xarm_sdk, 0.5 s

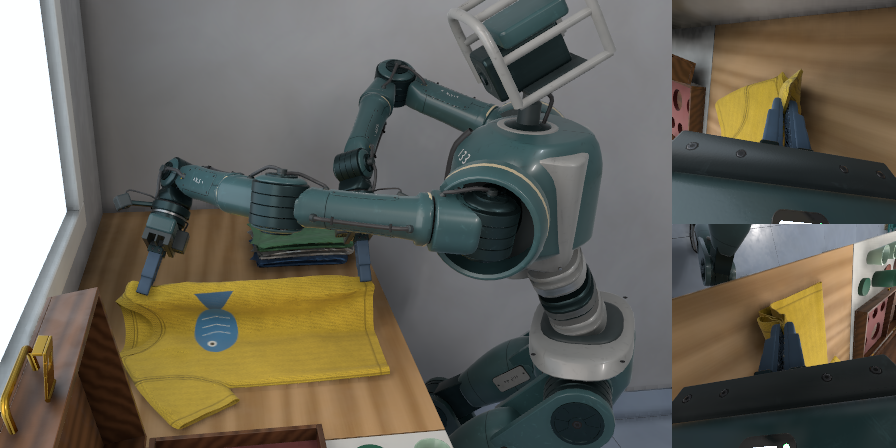R 269 125 92, -32 53 -78, -38 68 62, 3. L 606 316 91, 1 66 -75, 39 -70 -60, 5. Base. Camera -99 1280 716, 32 -86 -40, -94 -35 2
right.set_servo_cartesian([268.9, 125.0, 92.5, 141.5, -0.7, -150.2])
right.set_gripper_position(26)
left.set_servo_cartesian([605.8, 315.5, 90.8, -141.3, -14.9, 17.3])
left.set_gripper_position(38)
base.move(0.0, 0.0, 0.0)

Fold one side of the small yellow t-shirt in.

right.set_servo_cartesian([278.9, 109.2, 76.3, 141.2, -0.6, -150.2])
right.set_gripper_position(5)
left.set_servo_cartesian([613.6, 301.4, 73.5, -141.3, -16.2, 16.5])
left.set_gripper_position(53)
base.move(0.0, -0.1, 0.0)
